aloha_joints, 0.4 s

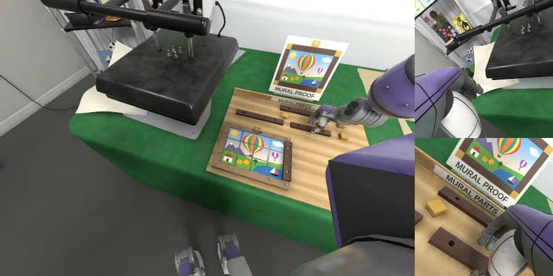R joints -26 126 -23 98 160 23 -4, 400 -554 29, 0 0 -100, 83 -56 0, 39, tips 15 20 124, 24 74 125, 6 74 125, -10 40 66. L joints 108 66 -28 138 92 -115 63, 357 239 408, 0 0 -100, -100 0 0, 96, tips 15 12 123, 21 -106 124, 4 -106 125, -13 -107 122. Torso joints 419. Base. Head -16 57. Camera 158 -19 519, 53 -15 -84, -28 -96 0
[1.883, 1.150, -0.488, 2.405, 1.601, -2.006, 1.091, 1.00, 0.015, 0.012, 0.123, 0.021, -0.106, 0.124, 0.004, -0.106, 0.125, -0.013, -0.107, 0.122, -0.461, 2.203, -0.401, 1.714, 2.801, 0.396, -0.074, 0.41, 0.015, 0.020, 0.124, 0.024, 0.074, 0.125, 0.006, 0.074, 0.125, -0.010, 0.040, 0.066, 0.419, 0.000, 0.000, 0.000, -0.281, 0.993]

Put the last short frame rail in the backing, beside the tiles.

[1.878, 1.153, -0.488, 2.406, 1.598, -2.002, 1.089, 1.00, 0.015, 0.012, 0.123, 0.021, -0.106, 0.124, 0.004, -0.106, 0.125, -0.013, -0.107, 0.122, -0.543, 2.213, -0.367, 1.685, 2.758, 0.422, -0.001, 0.41, 0.015, 0.020, 0.124, 0.024, 0.073, 0.125, 0.006, 0.074, 0.125, -0.010, 0.040, 0.065, 0.420, 0.000, 0.000, 0.000, -0.280, 0.992]
